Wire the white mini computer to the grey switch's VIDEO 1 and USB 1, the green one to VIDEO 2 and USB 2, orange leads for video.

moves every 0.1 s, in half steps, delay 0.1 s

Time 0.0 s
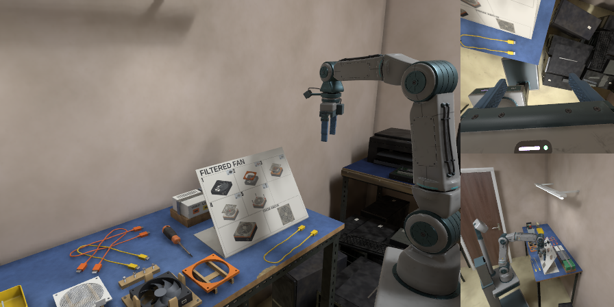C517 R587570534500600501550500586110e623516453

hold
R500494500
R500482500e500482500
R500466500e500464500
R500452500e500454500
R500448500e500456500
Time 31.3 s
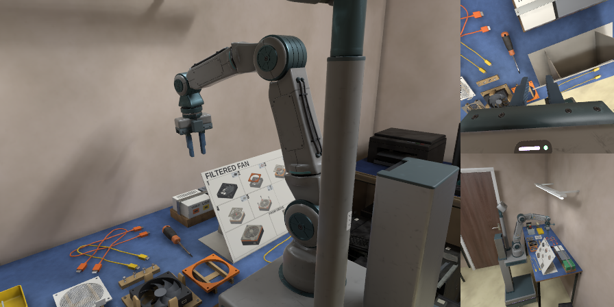C517 R468574502504600506587494549030e527500439

R455496470494470508500
R476496483497484505500
R491498491
hold
hold
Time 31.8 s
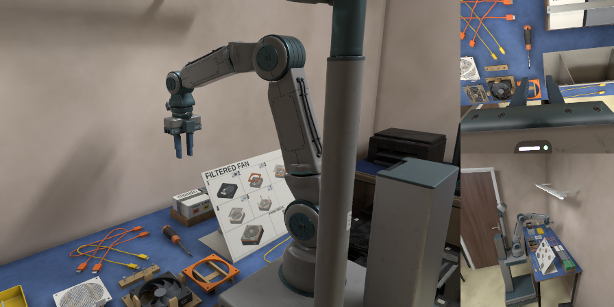C517 R459574496498600503576500565030e527500439

hold
hold
hold
R502502501
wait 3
R479518488500484500503
R455536473500468500500
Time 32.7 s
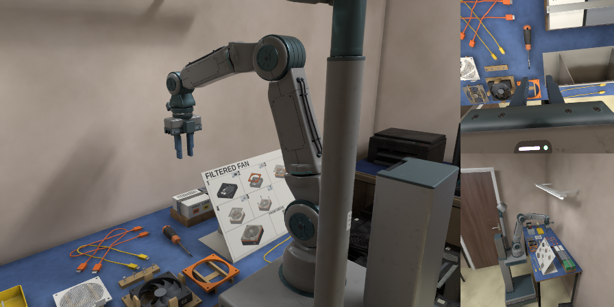C517 R460574496498600503576500565030e527500439

R436552462500452500500
R429558459498438499500
R428560456498430499500
R430558457500428500500
R435556461500428500500
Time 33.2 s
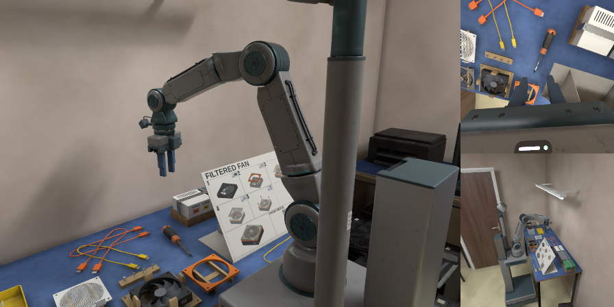C517 R442589486498600501533500595033e515504445

R438552463500428500500
R439550464500428500500
R439550464499428502500
R439550464500428500500
R441550466500426500500
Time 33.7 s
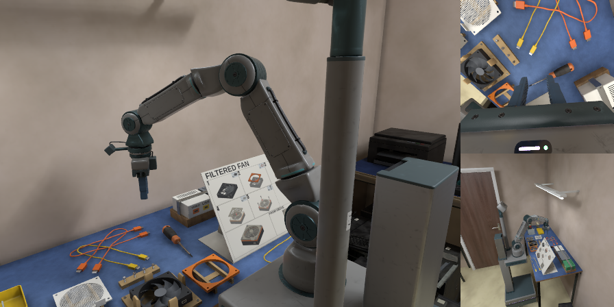C517 R427601477498600500474500596033e505510450

R441550463500426500500
R441550463500428500500
R438552463500428500500
R433556463500428500500
R430558460500430500500
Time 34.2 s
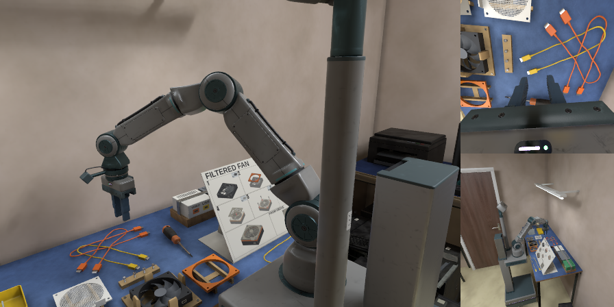C517 R411615467500600499419500559033e491522455

R430562457502432501500
R436562462500440503500
R446558469500452503500
R462546478500470500500
R476532485500486500500
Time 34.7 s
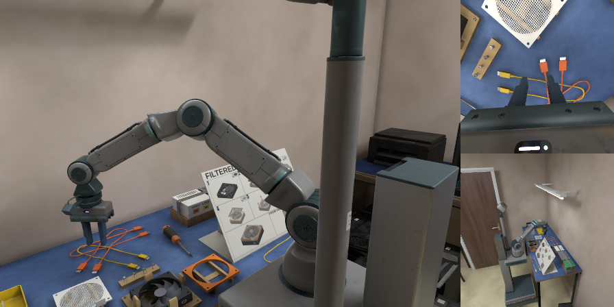C517 R394630457500600500400500506033e476539457

R489516495
hold
R500500500
hold
R502504501502500501500
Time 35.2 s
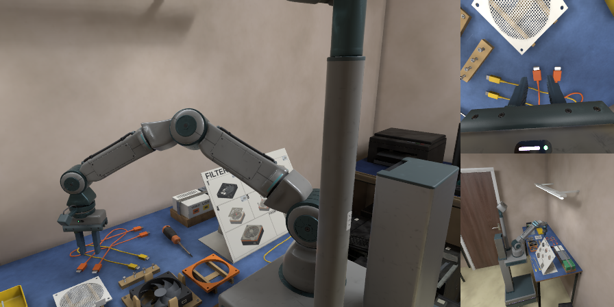C517 R390635455500600500400500500033e472544456

R502524514512500501500
R503546527524500500500
R502562528529498501500
R502564521526498501500
R501552513516500502500
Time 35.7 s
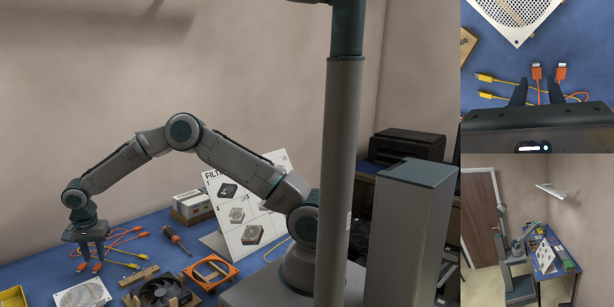C517 R391645460499599516400500499033e470545452

R499540504507500500500
R499522502
R500510500
hold
R503504500
R503504500500500500467
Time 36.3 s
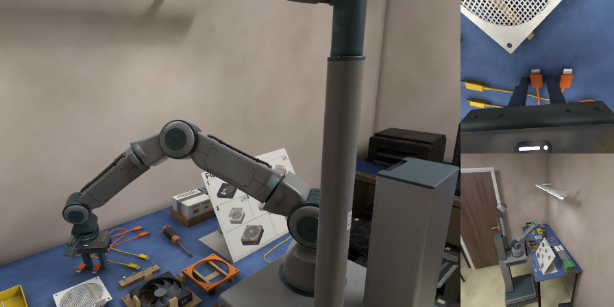C517 R391652461499598521400499499033e466549450

hold
R500504500
hold
hold
hold
R498470499
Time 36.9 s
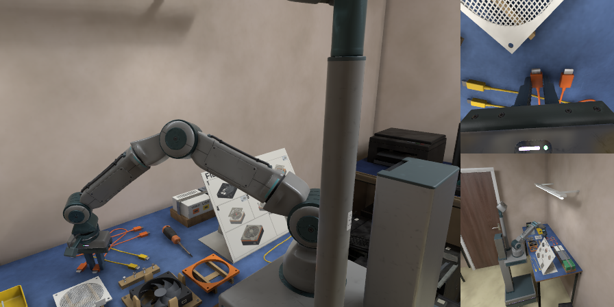C517 R391652461499598521400499499019e466549450

R497434500
R499402502500500503500
R500392503500500503500
R498388506501500506500
R494388515501500508500
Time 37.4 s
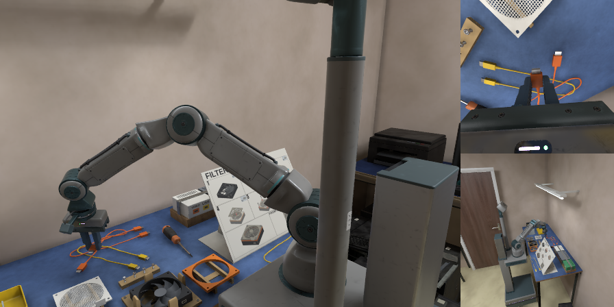C517 R391632461497598521400497499019e472540449

R488392534504500515500
R484398547506502519500
R481404555507508522500
R479404557505516523500
R482400556505522523500
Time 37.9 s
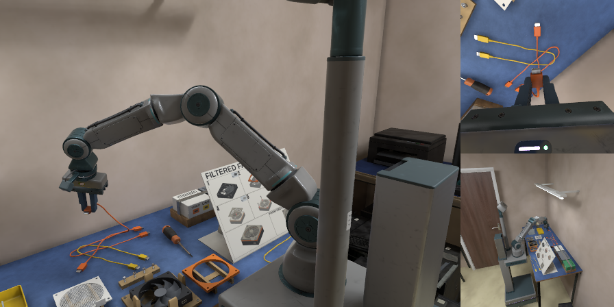C517 R386602474481595527402480504019e483527450

R489398551504524525500
R493394544505526528500
R497392542502528528500
R500390534500528527500
R502390531497528525500
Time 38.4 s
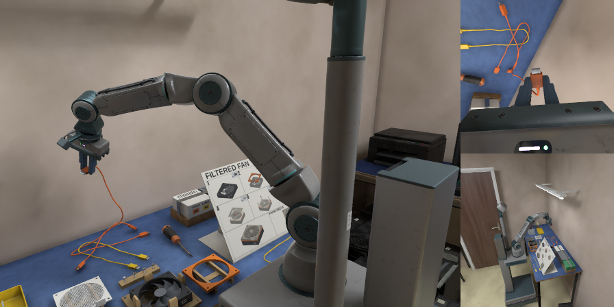C517 R385574485467588535414457526019e491519448

R506390529495528524500
R508390527495530521500
R513392526492530519500
R520394524488530516500
R537400521487532515500
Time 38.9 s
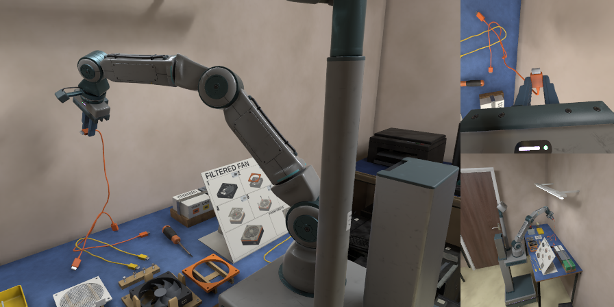C517 R388545492461583539433445550019e493517447

R554406517488532514500
R574418506487532508500
R588432501483532503500
R587452498483530500500
R577468496484526498500
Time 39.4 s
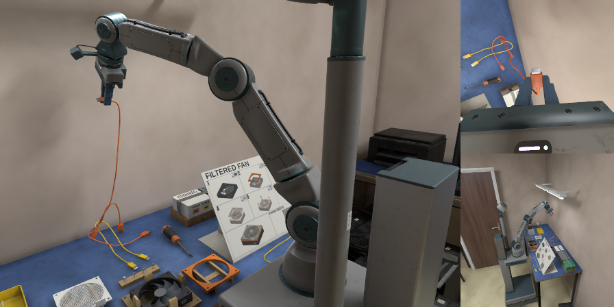C517 R407525494466586538455449574019e502510445

R560480496488518499500
R540488496493512500500
R520494499
R506498499498502499500
hold
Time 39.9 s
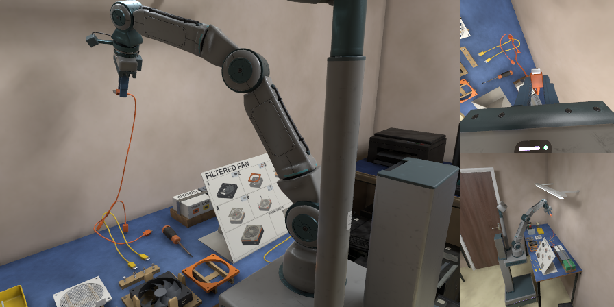C517 R416522493470588536463454581019e508507443

hold
hold
hold
hold
hold
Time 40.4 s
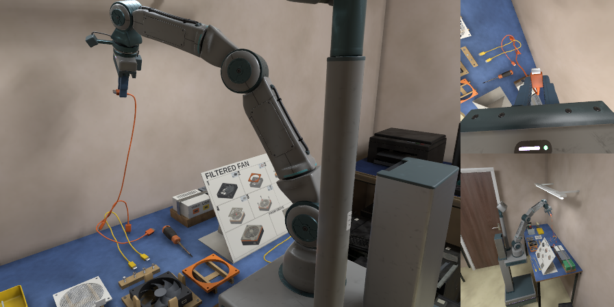C517 R416522493470588536463455581019e508507443

hold
hold
hold
hold
hold
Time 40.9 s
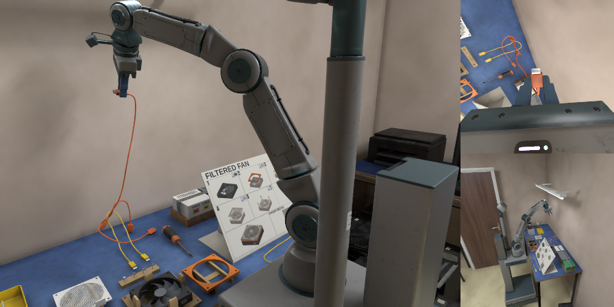C517 R416522493470588536463455581019e508507443

hold
hold
hold
hold
hold
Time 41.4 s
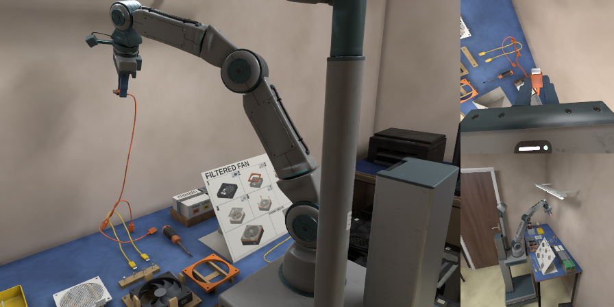C517 R416522493470588536463455581019e508507443

hold
hold
hold
hold
hold
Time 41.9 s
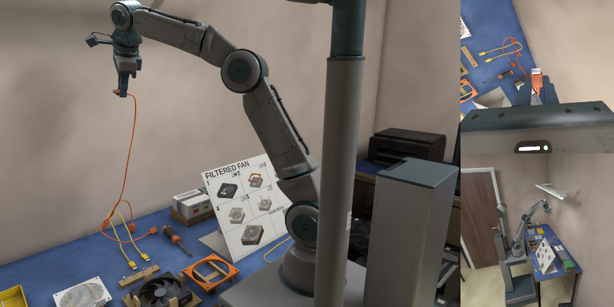C517 R416522493470588536463455581019e508507443

hold
hold
hold
hold
hold
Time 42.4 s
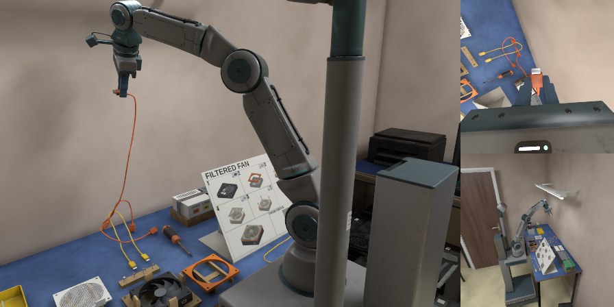C517 R416522493470588536463455581019e508507443

hold
hold
hold
hold
hold
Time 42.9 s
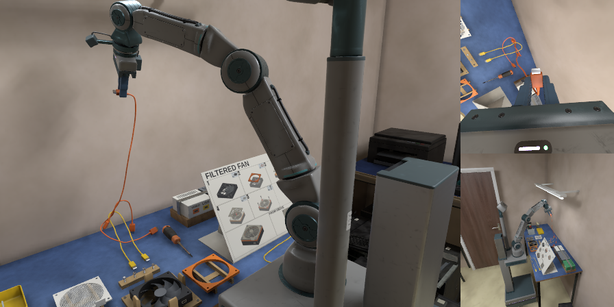C517 R416522493470588536463455581019e508507443

hold
hold
hold
hold
hold
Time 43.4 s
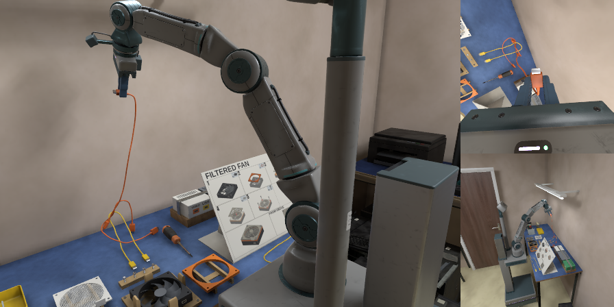C517 R416522493470588536463455581019e508507443

hold
hold
hold
hold
E500496
E500478
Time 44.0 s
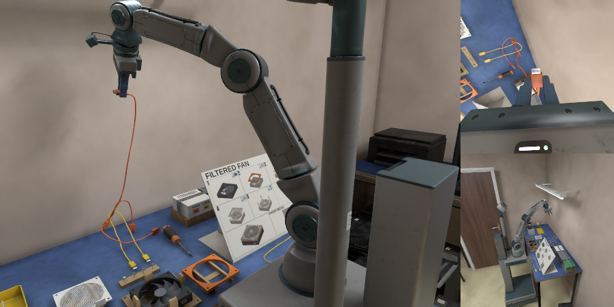C517 R416522493470588536463455581019e508507443

E500449
E500418
E500401
E500404
E500429
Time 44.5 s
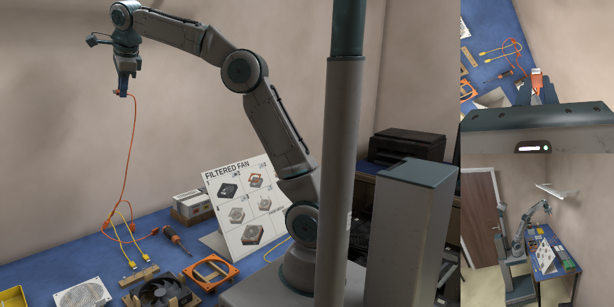C517 R416522493470588536463455581019e508507443

hold
hold
hold
hold
hold
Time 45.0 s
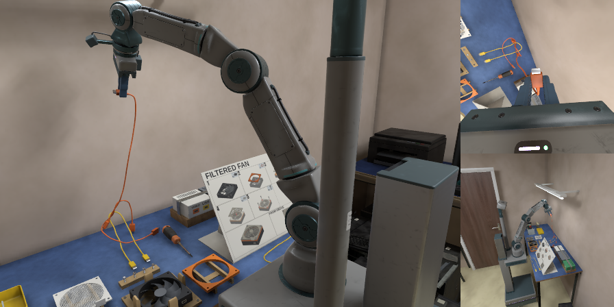C517 R416522493470588536463455581019e508507443

hold
R499498502502500501500
R487490511505500506500
R474480519511500513500
R463472528519500518500
R456464530523498523500
R454454531523498526500
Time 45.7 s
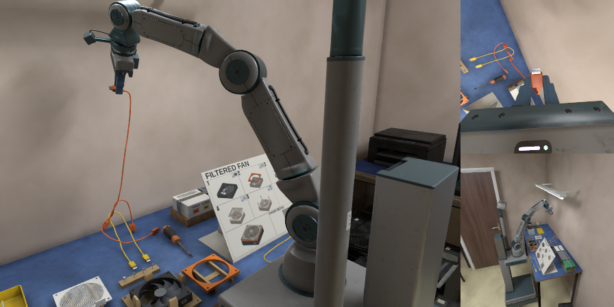C517 R411519497463583542467446577019e507508443

R451446534525498527500
R450440533528498530500
R452436530530496531500
R458432524528496530500
R461430521526498529500
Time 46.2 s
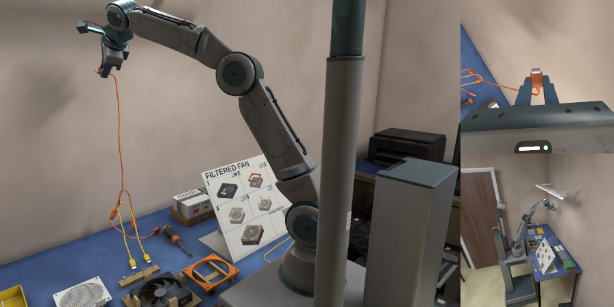C517 R397502505442556559483421559019e504509443

R464434519525498527500
R471438514524498525500
R480444511521498522500
R485456507514498518500
R492476504509500509500
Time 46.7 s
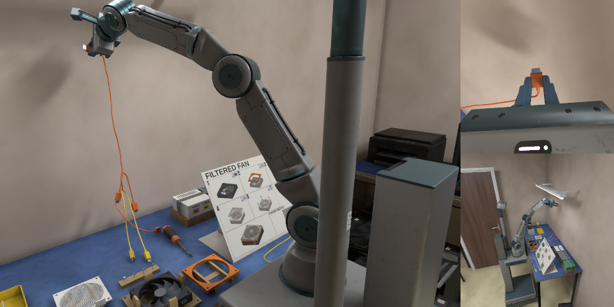C517 R390486509432529567501409542019e502510442

R497490500
R500498500502500501500
R500500500
hold
hold
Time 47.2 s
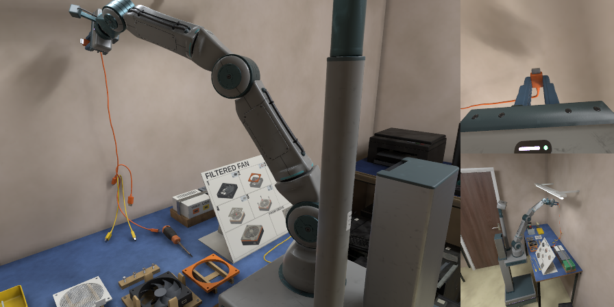C517 R389484510431526568504408539019e502510442

hold
hold
hold
hold
hold
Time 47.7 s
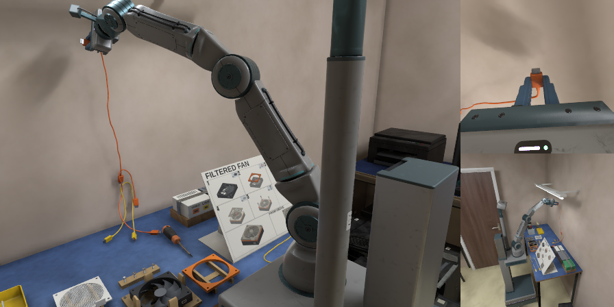C517 R389484510431526568504408539019e502510442

hold
hold
hold
hold
hold
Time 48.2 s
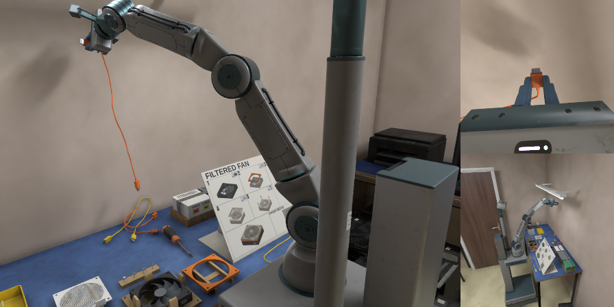C517 R389484510431526568504408539019e502510442

hold
hold
hold
hold
hold
